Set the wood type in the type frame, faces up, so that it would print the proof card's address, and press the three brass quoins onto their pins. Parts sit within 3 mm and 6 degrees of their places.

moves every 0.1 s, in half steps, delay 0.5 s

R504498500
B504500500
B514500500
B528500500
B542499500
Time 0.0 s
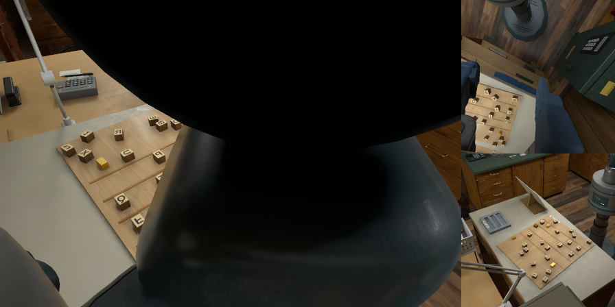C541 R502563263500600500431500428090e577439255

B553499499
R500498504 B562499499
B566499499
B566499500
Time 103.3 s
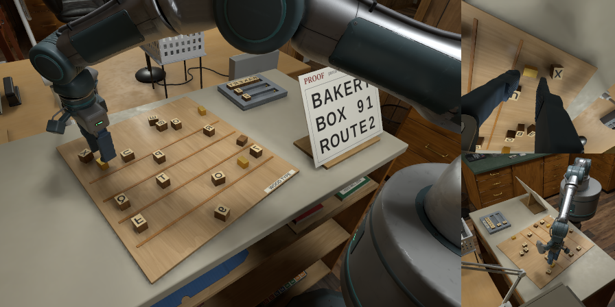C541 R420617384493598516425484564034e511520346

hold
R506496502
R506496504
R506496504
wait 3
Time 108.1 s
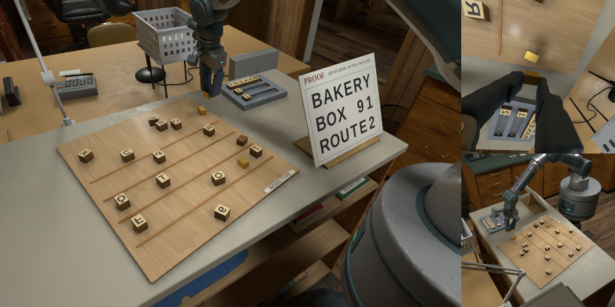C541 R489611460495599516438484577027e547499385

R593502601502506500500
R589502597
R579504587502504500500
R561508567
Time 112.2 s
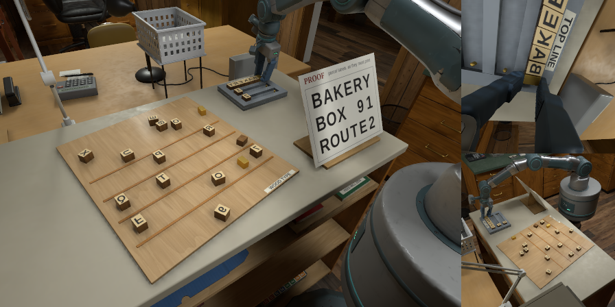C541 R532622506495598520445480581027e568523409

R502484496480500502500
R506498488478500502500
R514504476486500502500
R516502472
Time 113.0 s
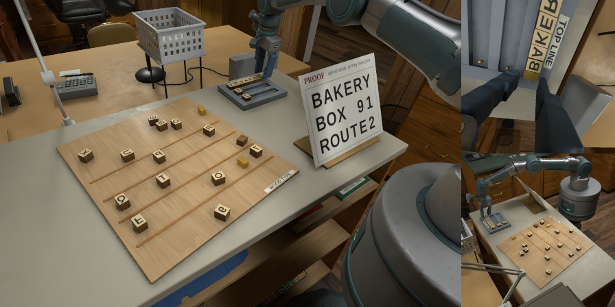C541 R532619505494599509445489583035e569530412

R500522496
R500522496
hold
hold
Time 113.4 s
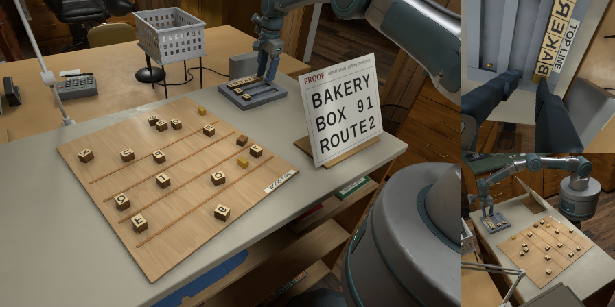C541 R534620503494599509445489583035e569527411

hold
R502496496
R502474496
R502462496
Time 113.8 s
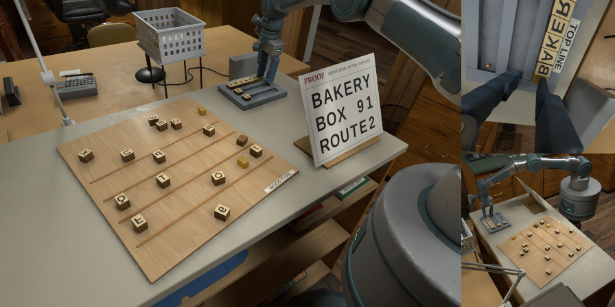C541 R534621503493599509445489583035e569529412

R498458488
R486468460
R471476430500498498500
R459480398498496498500
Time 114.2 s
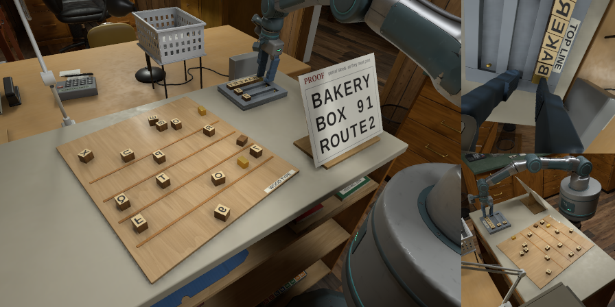C541 R534621503494599508445490583035e569527411

R455484379498496498500
R455488371498496498500
R455490369498494498500
R455494367496492498500
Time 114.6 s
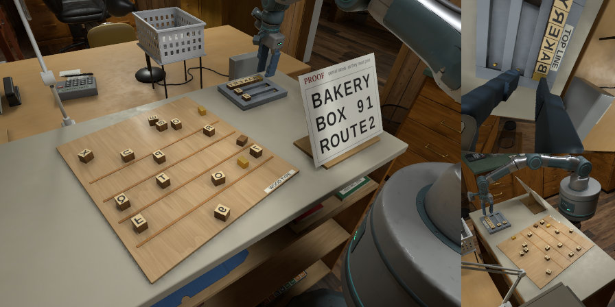C541 R532614499494599508445490583035e568515407

R457494370496492498500
R459496368496492496500
R463496368496492496500
R463498368496492498500
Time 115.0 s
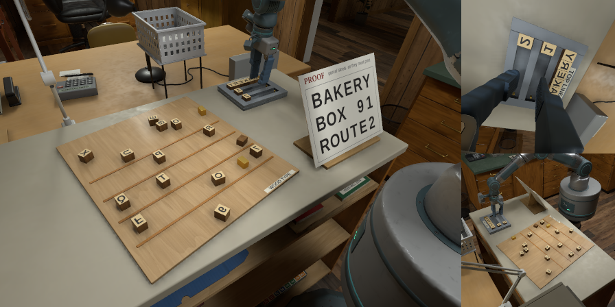C541 R523612475495600508442490581035e563496394

R467498368496490498500
R469500368496490498500
R472500366496488498500
R474502366496488498500
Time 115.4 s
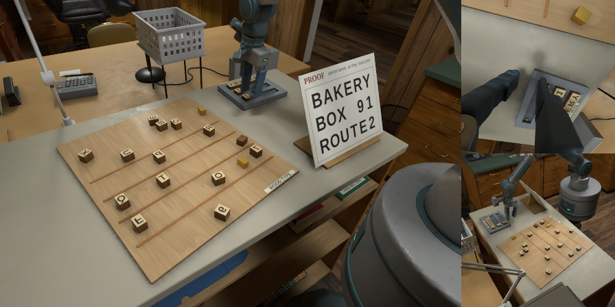C541 R514611449496600507438493578035e558485381

R474502366496486498500
R478502366496486498500
R480504366496484500500
R482506366496482500500
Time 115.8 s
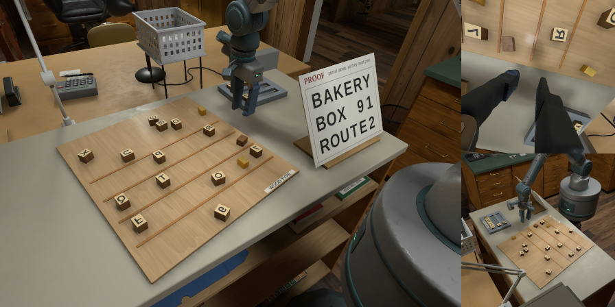C541 R507611423497600505433495574035e554477369

R484506366496482498500
R486506366496482498500
R487508368496480498500
R489510380496480500500
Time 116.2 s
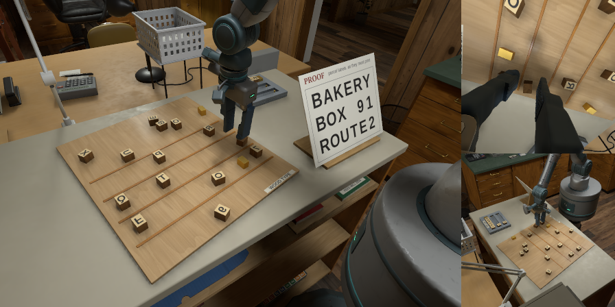C541 R502612396499600504426497567035e551472356

R493512394496482500500
R497512418496486500500
R497508442496490500500
R498504470
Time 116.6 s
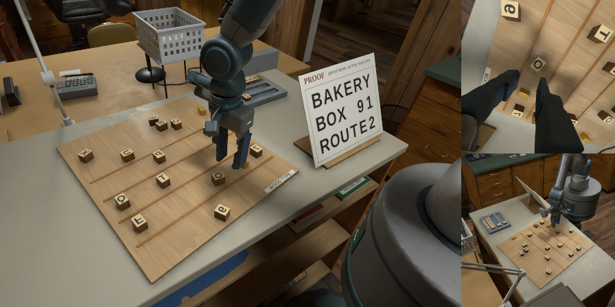C541 R498614369499600502418498557035e547470343

R500500488
hold
hold
hold
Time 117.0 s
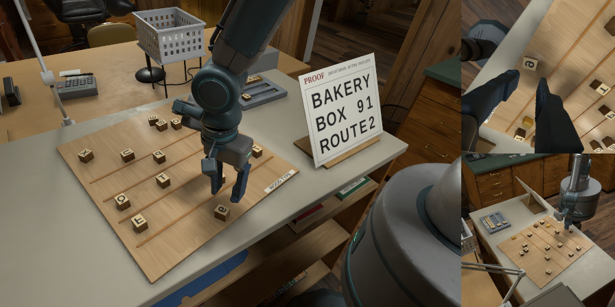C541 R496616349500600501412499547035e544470334

hold
hold
R504498504
R504498506
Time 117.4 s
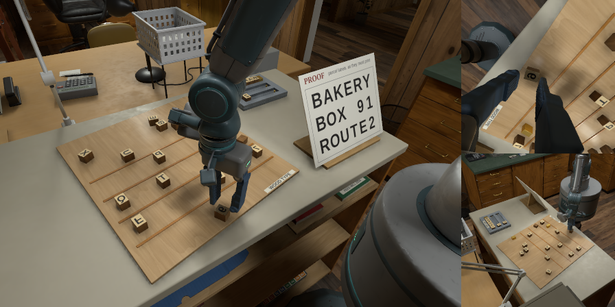C541 R496617346500600500411500546035e544470334

hold
hold
hold
hold
hold
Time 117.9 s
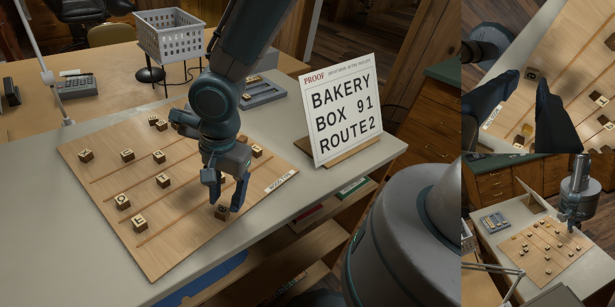C541 R496617347500600500411500546035e544470334

hold
R500510500
R500520500500502500500
R500526498
R502522498
R506516498
R506512498
hold
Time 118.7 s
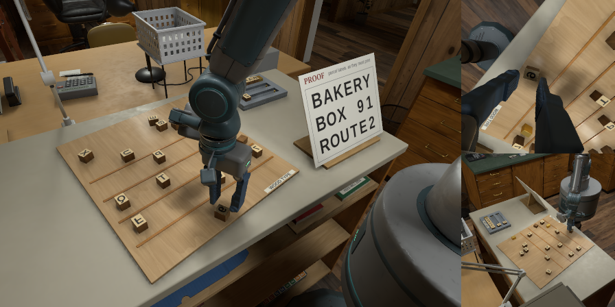C541 R496619347500600500411500546035e542471335

hold
hold
R504498500500500500484
hold
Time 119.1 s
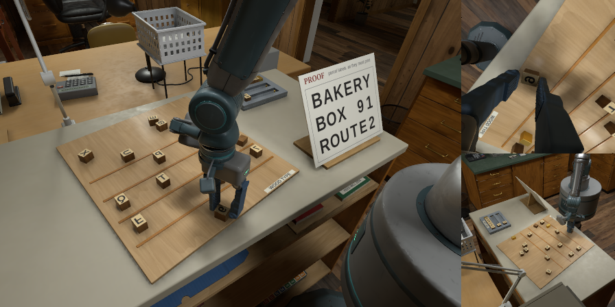C541 R496623347500600500412500547035e539474335

hold
R502496500
R502492500
R502472500
R504452506500500500490
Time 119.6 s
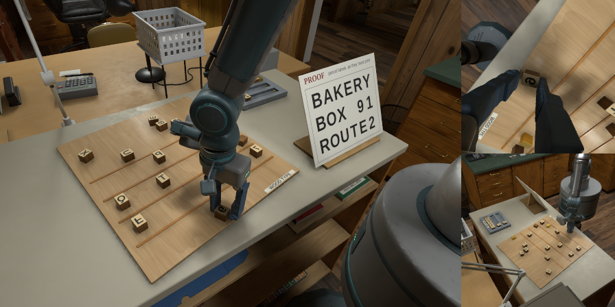C541 R496624347500600500412500547028e539474335

R508448536500506500500
R513460572500514500500
R517474608500520500500
R519482628500522500500
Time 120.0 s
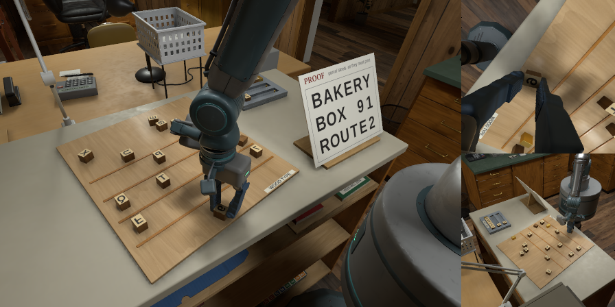C541 R496622347500600500412500547026e540473335

R520486636502524500500
R522488638502524500500
R522490638504522500500
R520492640502520500500
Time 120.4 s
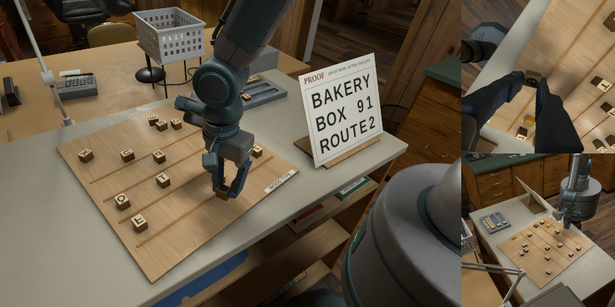C541 R498614359500600499416500554026e547469340

R520494638502518500500
R520494640502516500500
R520496638504514498500
R520498638504514498500
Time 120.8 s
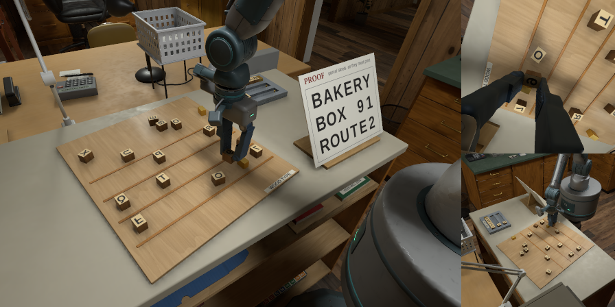C541 R502612387500600499425500566026e551471354

R518500638502512500500
R518500640502512500500
R518500640502510500500
R520500638504508500500
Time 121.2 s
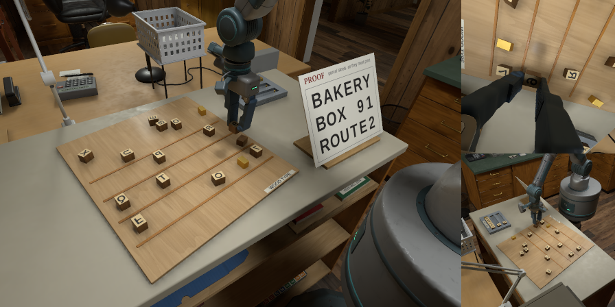C541 R506611415500600499433501575026e554477368

R520502636504506500500
R518504634502506500500
R515508624502506500500
R513510608
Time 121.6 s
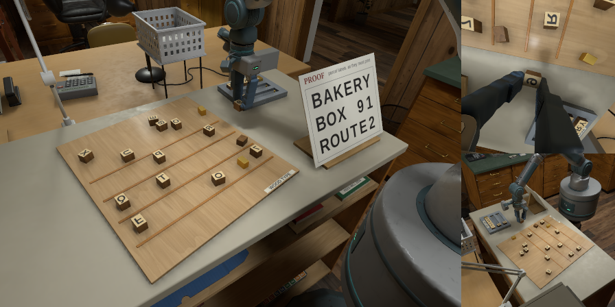C541 R510611443500600499440501580026e556488383

R509518574504502502500
R506522540
R500516514
hold
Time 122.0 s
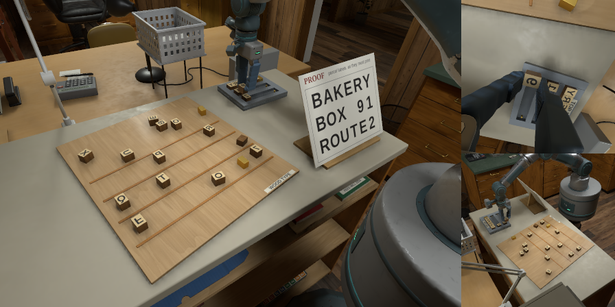C541 R515613471500600498444502583026e558505397

hold
hold
hold
hold
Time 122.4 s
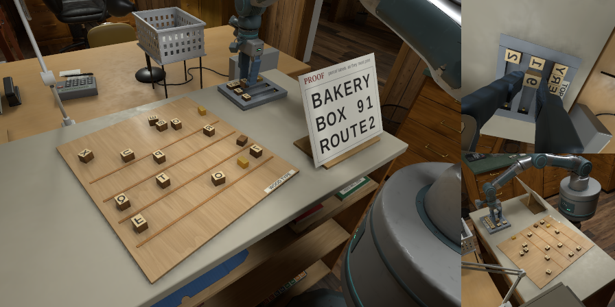C541 R516617482500600500444500583026e559516403

hold
R500498494
hold
R500496494
hold
R500496496
hold
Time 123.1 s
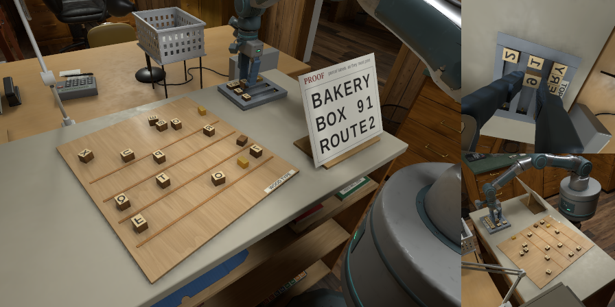C541 R516617482500600500444500583026e558516403

hold
hold
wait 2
R502506498
R502516498502500500500
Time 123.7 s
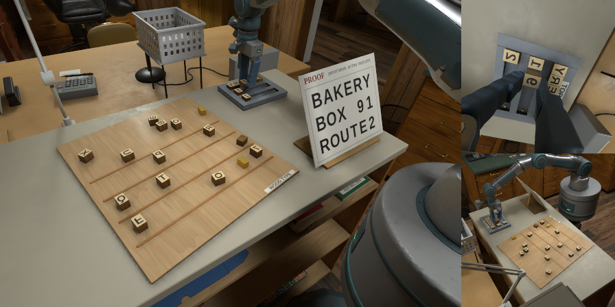C541 R516617481500600500444500583026e558516402

R502522498
R500518496
R500516496
R498514494
R496508494
R494500494
hold
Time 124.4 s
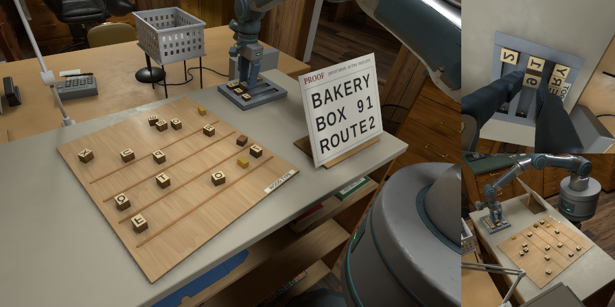C541 R516620481500600501444499583026e558518403

hold
hold
R500498496500500502510
R500498496500500502507
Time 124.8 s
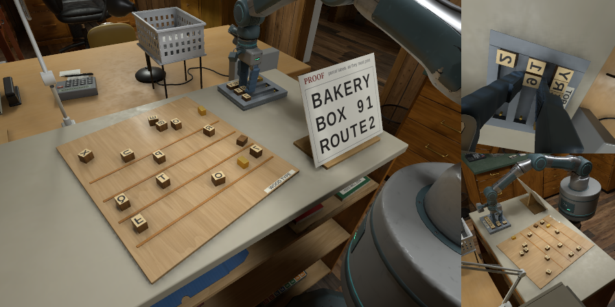C541 R516623481500600501444499583026e558519403

R500498498500500500500
R500498498
R500486498
R500464498
R494450482500488500500
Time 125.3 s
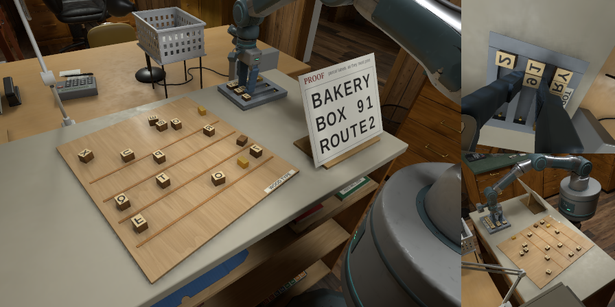C541 R515623481499600501444499583032e558518403

R483454452500466500500
R469466422498444502500
R463474402498428502500
R467482392498420502500
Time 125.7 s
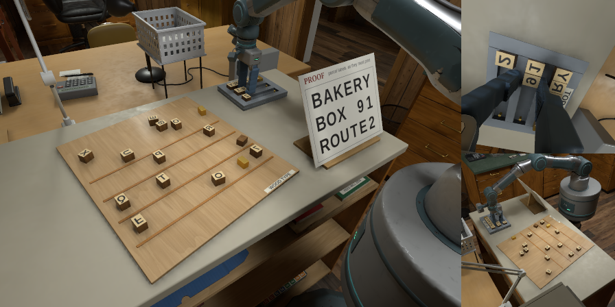C541 R515622481499600501444499583033e558517403

R471488388498418502500
R477492388498418502500
R483496388498416504500
R489498386498416504500
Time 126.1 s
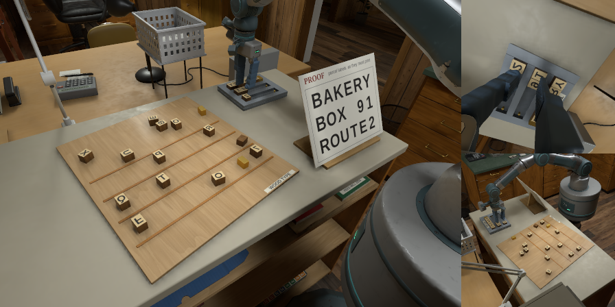C541 R511614471499600500424499565033e556505395

R495500386496418504500
R501502384496418504500
R509506384498418506500
R515510390498420506500
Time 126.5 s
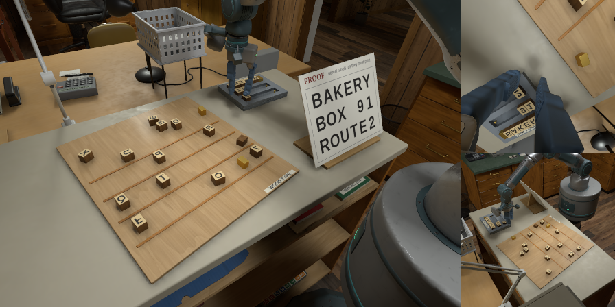C541 R505612449498600498401498513033e554492384

R519512400498428506500
R519514420498442504500
R517514438498456504500
R510510460498472502500
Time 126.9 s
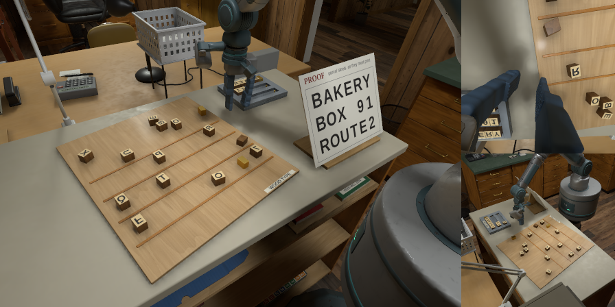C541 R504613426497600495411495456033e553482374

R506504480
hold
R502498500500500500500
hold
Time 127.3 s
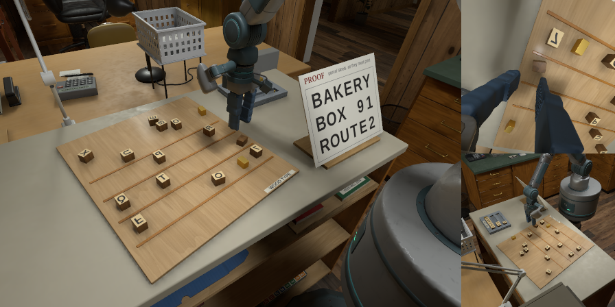C541 R507616407496600494441492420033e554477368

hold
hold
hold
hold
